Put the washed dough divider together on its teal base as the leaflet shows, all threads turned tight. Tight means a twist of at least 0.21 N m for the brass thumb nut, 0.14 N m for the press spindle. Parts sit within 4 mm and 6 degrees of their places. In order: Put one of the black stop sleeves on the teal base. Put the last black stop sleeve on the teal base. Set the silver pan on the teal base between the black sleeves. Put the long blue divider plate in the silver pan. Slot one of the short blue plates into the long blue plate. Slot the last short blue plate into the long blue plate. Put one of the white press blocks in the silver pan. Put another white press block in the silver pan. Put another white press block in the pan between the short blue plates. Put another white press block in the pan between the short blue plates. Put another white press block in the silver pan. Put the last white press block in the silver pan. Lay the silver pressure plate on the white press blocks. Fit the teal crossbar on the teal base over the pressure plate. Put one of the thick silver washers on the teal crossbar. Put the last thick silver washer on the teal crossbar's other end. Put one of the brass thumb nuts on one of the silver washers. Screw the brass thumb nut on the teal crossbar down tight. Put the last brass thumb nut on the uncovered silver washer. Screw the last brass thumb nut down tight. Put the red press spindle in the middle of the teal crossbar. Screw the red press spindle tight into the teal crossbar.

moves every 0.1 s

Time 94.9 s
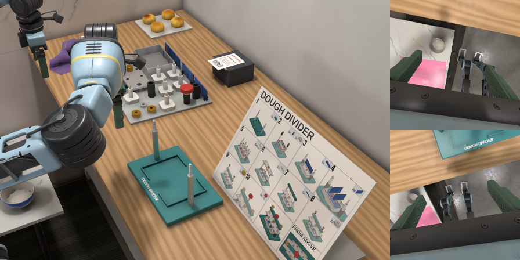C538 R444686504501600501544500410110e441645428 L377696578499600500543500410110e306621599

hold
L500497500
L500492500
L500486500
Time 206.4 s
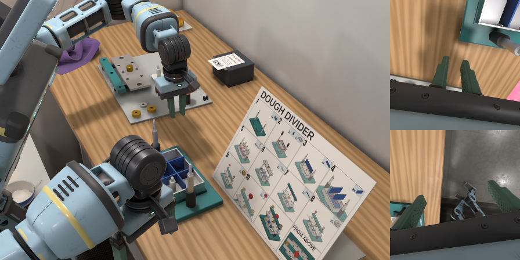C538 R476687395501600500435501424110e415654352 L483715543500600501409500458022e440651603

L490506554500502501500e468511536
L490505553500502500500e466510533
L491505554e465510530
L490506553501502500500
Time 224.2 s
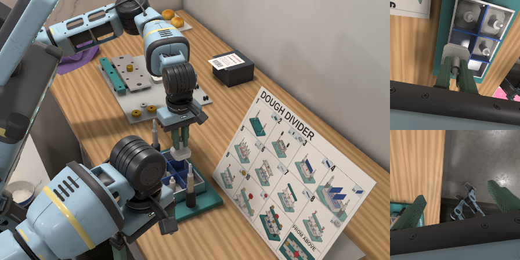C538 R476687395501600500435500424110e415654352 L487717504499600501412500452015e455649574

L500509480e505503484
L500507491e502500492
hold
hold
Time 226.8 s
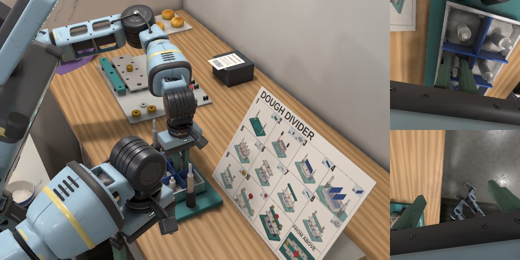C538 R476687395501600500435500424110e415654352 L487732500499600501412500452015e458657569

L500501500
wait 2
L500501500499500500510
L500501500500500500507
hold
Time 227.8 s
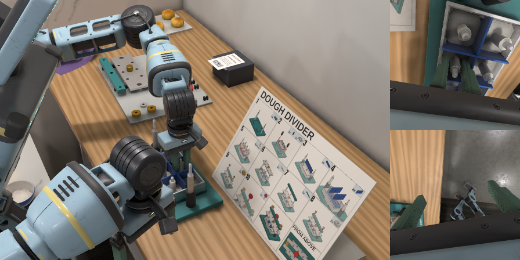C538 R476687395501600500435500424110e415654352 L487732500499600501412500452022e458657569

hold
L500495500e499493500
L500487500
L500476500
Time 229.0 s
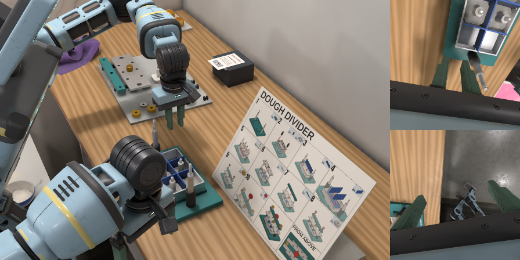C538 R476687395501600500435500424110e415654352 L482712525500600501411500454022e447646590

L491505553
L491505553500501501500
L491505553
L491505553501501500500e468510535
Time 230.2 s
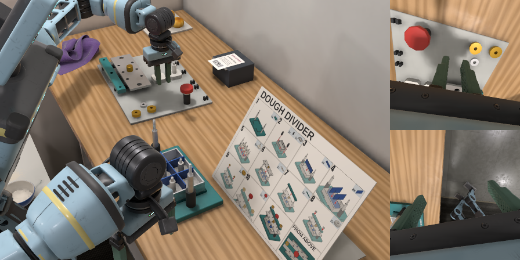C538 R476687395501600500435500424110e415654352 L470718593500600500409500458022e404662629

L491505553500501500500
L491505553
L491505554501501500500
L491505552501501500500
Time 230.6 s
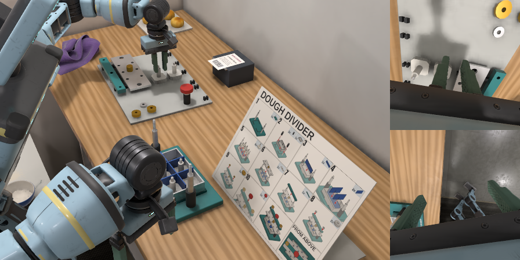C538 R476687395501600500435500424110e415654352 L466720616500600500409500459022e392668633

L491505549
L493504541500501500500
L496502528
L497502516
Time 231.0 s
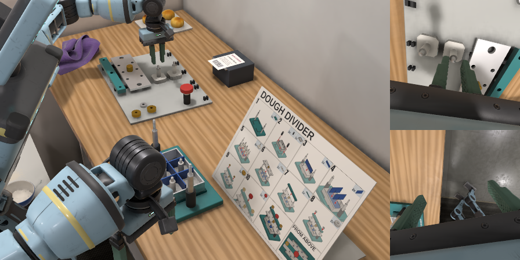C538 R476687395501600500435500424110e415654352 L464722632500600499408499460022e387670633

L499501506501500500500
hold
hold
hold
L500504500500500500506
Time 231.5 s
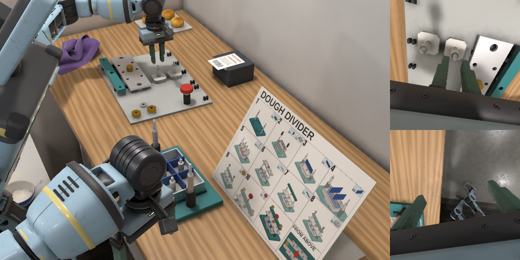C538 R476687395501600500435500424110e415654352 L464722632500600500408500460022e386670633

L500509500
L500517500
L500522500
L500523500
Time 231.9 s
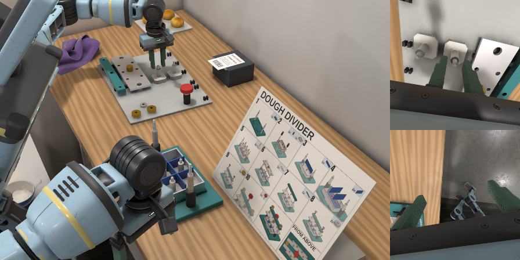C538 R476687395501600500435500424110e415654352 L464728632499600500408499460028e386671633

L500519500
L500513500
L500507500
hold
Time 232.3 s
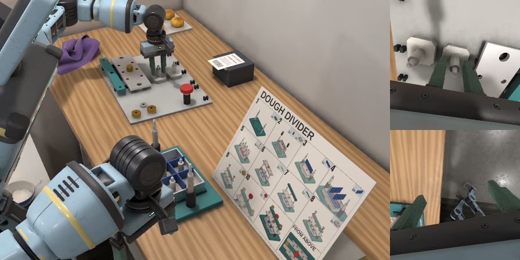C538 R476687395501600500435500424110e415654352 L464734632500600500408500460028e387671633

hold
hold
L500500500500500500472
hold
hold
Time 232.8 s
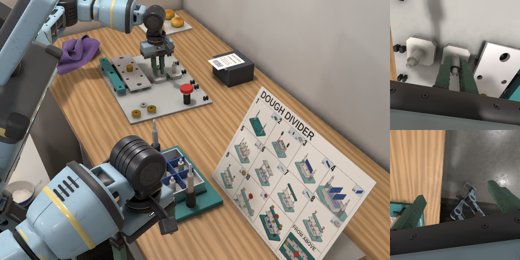C538 R476687395501600500435500424110e415654352 L464734632500600500408500460015e387671633

hold
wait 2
L500497500
L500492500
L500484495
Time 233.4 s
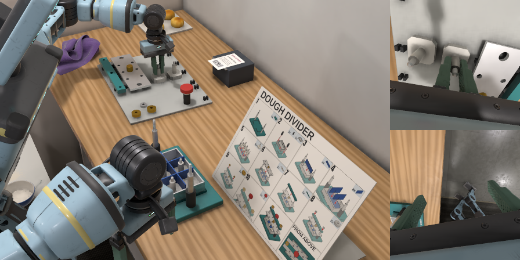C538 R476687395501600500435500424110e415654352 L464733632500600500408500460015e386671633

L501476487
L501474476
L502477464500499500500
L502481455
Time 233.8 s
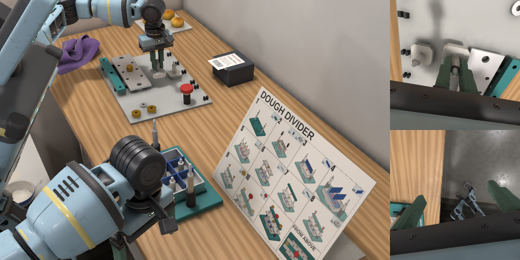C538 R476687395501600500435500424110e415654352 L464723623500600500409500460015e387670633

L502483451
L502484450499499501500e516489497
Re499497501 L502485449e519486496
L502485449e522486494
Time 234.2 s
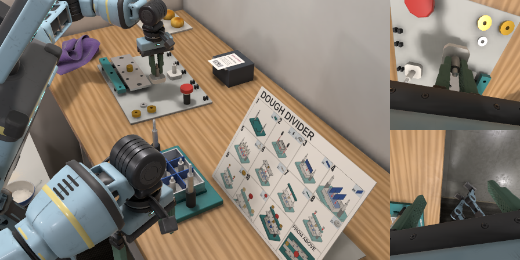C538 R476687395501600500435500424110e415653352 L465716601500600500409500459015e394665632

L501485450500499500500e523485493
L502484450
L502484450500499500500
L502485450
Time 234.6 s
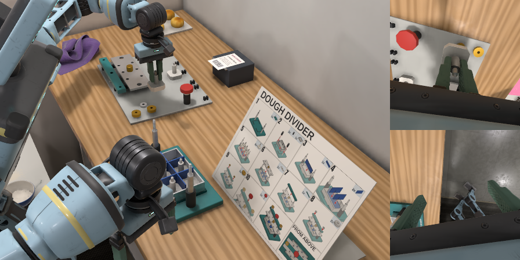C538 R476687395501600500435500424110e415653352 L465709580500600501410500457015e406659628

L502485449499499500500
L502484449e532477479
L502484449499499500500
L502484449
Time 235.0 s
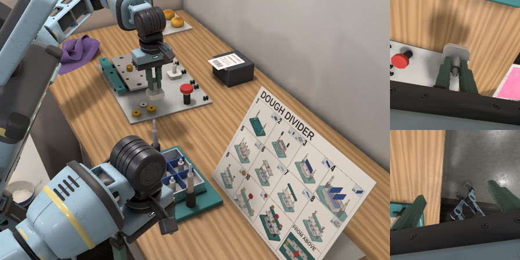C538 R476687395501600500435500424110e415653352 L466703558500600501410500456015e420649619

L502485450
L502485450500499500500e530478467
L502484450e528477464
L502484449499499500500e526480462
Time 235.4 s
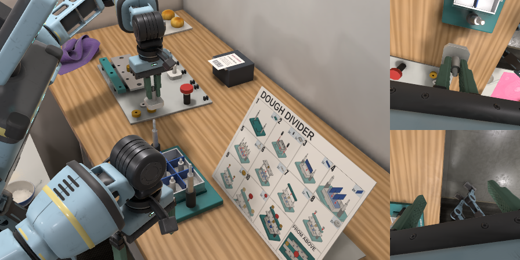C538 R476687395501600500435500424110e415653352 L467696536500600501411500455015e433640605

L502484449499499500500e524483461
L502486451e521484459
L502487452500499500500e518485459
L502497459e516492464
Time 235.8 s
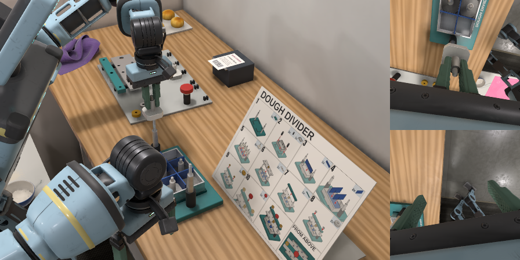C538 R476687395501600500435500424110e415654352 L468690515499600501412500453015e443633588

L502510469e513499474
L501527482
L500542493
L500550498
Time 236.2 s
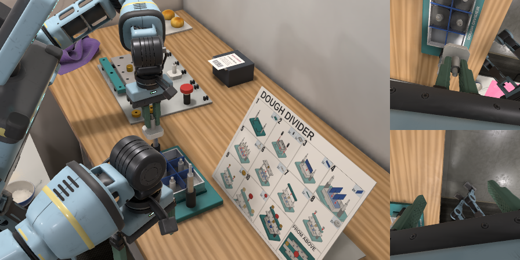C538 R476687395501600500435500424110e415653352 L468700506500600501412500453015e449636579

L500549500e509520499
L500539500
L500527500
L500515500
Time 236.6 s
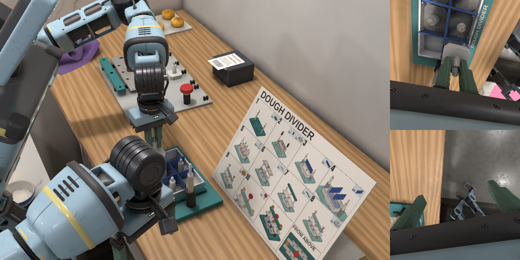C538 R476687395501600500435500424110e415654352 L469717506500600501412500453015e452644579

L499506501
hold
L500500500
hold
hold
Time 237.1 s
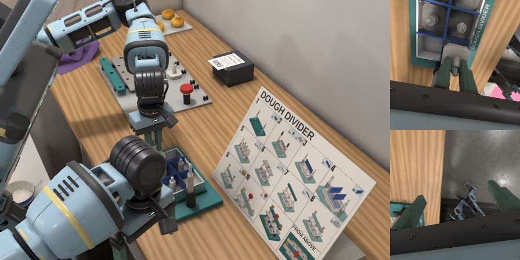C538 R476687395501600500435500424110e415654352 L468719506500600501412500453015e452645579

L500501500
L500502500
L500504500
L500506500499501500500
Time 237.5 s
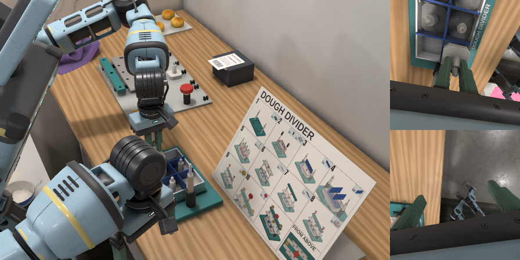C538 R476687395501600500435500424110e415654352 L468720506500600501412500453015e453645579

L500506500
L500504500500500500500
hold
hold
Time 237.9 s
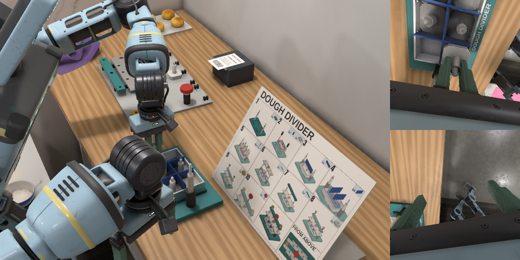C538 R476687395501600500435500424110e415654352 L468722506500600500411500454015e453647579

hold
L500503500
L500508500
L500515500
L500518500e503507498
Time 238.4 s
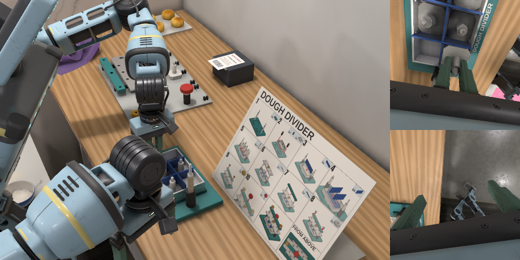C538 R476687395501600500435500424110e415654352 L468725506500600501411500454015e454648578

L500517500e503507497
L500513500e502505498
L500510500
L500505500
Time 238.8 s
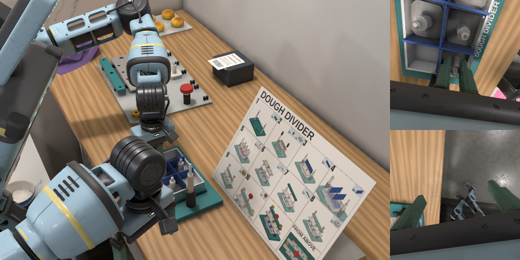C538 R476687395501600500435500424110e415653352 L468731506500600500411500454015e455651577

hold
hold
L500501501500499500510
L500501501500499500507
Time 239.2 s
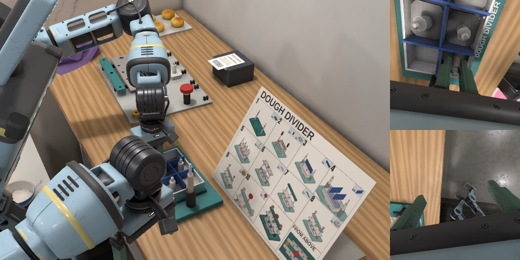C538 R476687395501600500435500424110e415653352 L469732506500600500412500453015e455651577

hold
hold
L500499499
L500492499
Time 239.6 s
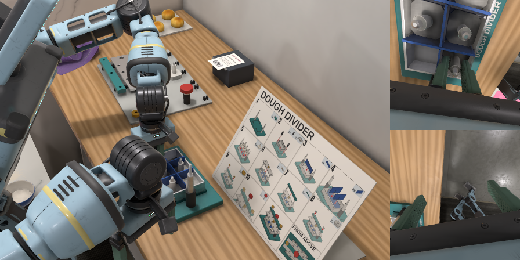C538 R476687395501600500435500424110e415653352 L468732506500600500412500453022e455651577

L500481499500501500500
L500467500
L500457500e491476504
L500449500
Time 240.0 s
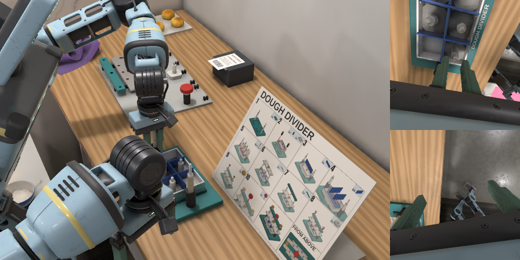C538 R476687395501600500435500424110e415653352 L469716506500600500411500454022e452644579

L500449501
L501457509
L502468519
L502485533e484496529
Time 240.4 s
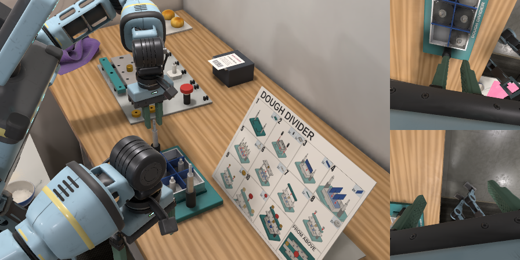C538 R476687395501600500435500424110e415653352 L469700511500600500411500454022e447637584

L503499544500501500500e481503537
L503507550e479509540
L504509553
L504510554501501500500
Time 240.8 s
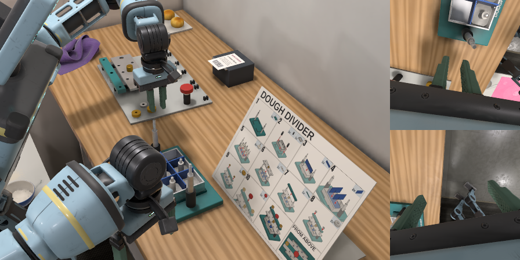C538 R476687395501600500435500424110e415653352 L470702533500600500411500455022e438641601

L503511553
L504510553e472516533
L504510554500501500500e470515530
L504509553e470516527
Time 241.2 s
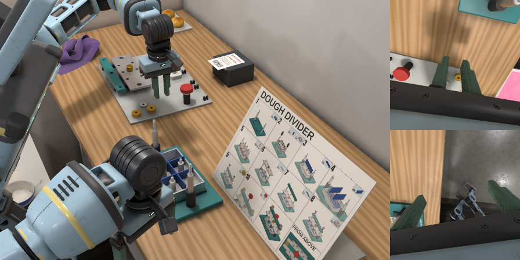C538 R476687395501600500435500424110e415653352 L472706556500600500410500456022e425648615

L504510554e471518524
L504510554501501500500e471515521
L503510553
L504510553
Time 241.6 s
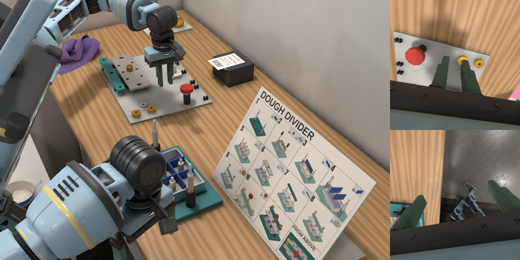C538 R476687395501600500435500424110e415653352 L474711579500600500410500457022e413655625

L504510553
L504510553501501500500
L504510553
L504510554500501500500
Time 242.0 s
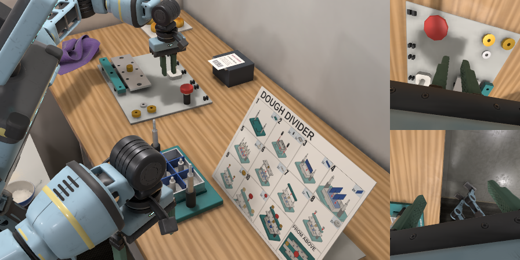C538 R476687395501600500435500424110e415653352 L475715602499600500409499458022e404662629

L504509553e487505504
L504509553e491503503
L504509553501501499500e495502501
L503510551
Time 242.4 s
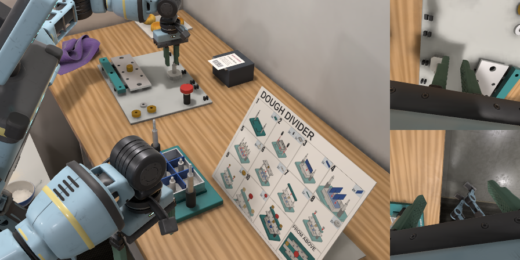C538 R476687395501600500435500424110e415653352 L477719625500600500409499460022e400664631

L503509547
L503507536
L503504522
L502501510
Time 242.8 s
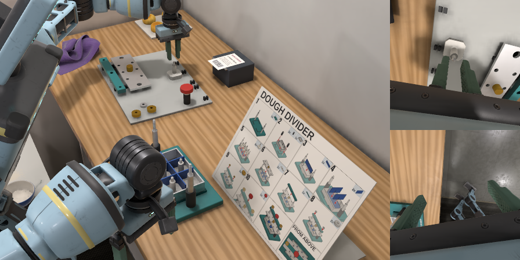C538 R476687395501600500435500424110e415653352 L478722639500600500409500460022e401664630

hold
hold
hold
L500504500500500500506
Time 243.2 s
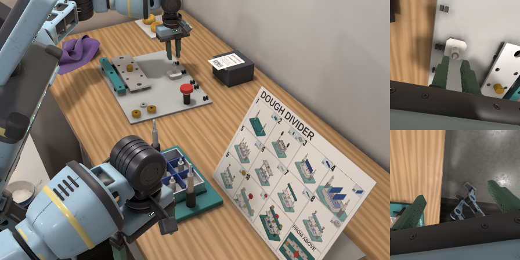C538 R476687395501600500435500424110e415653352 L478722639500600500409500460022e401664630

L500510500
L500517500
L500522499500501500500
L500523499
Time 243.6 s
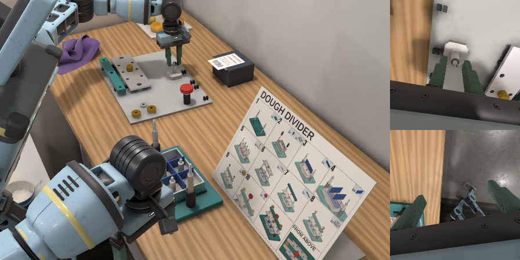C538 R476687395501600500435500424110e415653352 L478730639500600500408500460028e401666630

L500520500
L500513500
L500507500
hold
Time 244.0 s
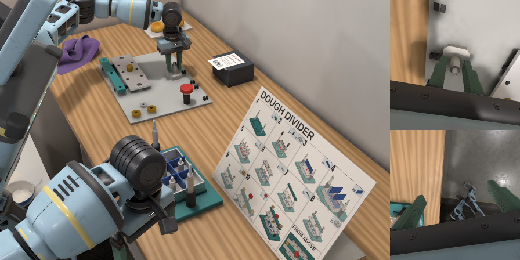C538 R476687395501600500435500424110e415653352 L478734639500600500408500461028e402667630

hold
hold
L500500500500500500472
hold
hold
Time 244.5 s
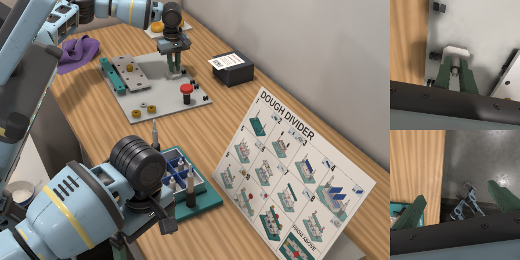C538 R476687395501600500435500424110e415653352 L478734639500600500408500460015e402667630

hold
L500497500
L500492500
L500482498
